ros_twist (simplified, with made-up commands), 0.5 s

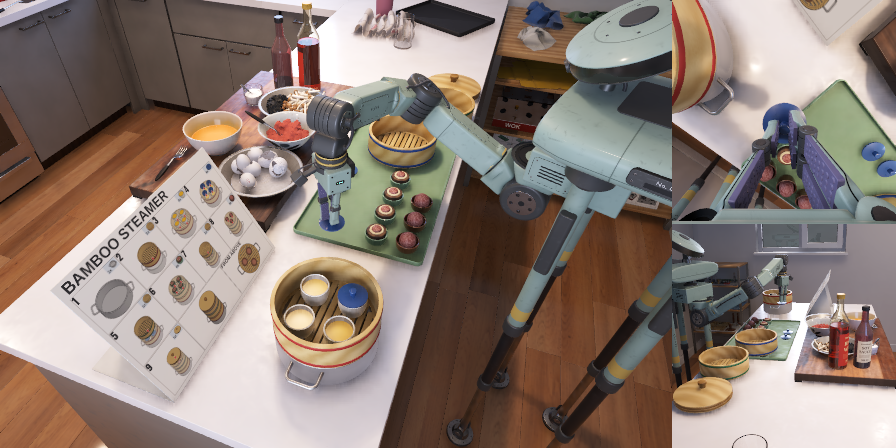R 507 421 142, 0 -1 -100, 92 -40 0, 12. Base. Camera 11 974 809, 48 -55 -68, -75 -66 0

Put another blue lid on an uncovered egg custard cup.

twist: {linear: {x: -0.146, y: 0.148, z: 0.071}, angular: {x: 0.00, y: 0.00, z: 0.00}}
gripper: {position: 0.008}
cmd_vel: {linear: {x: 0.000, y: 0.000}, angular: {z: 0.000}}
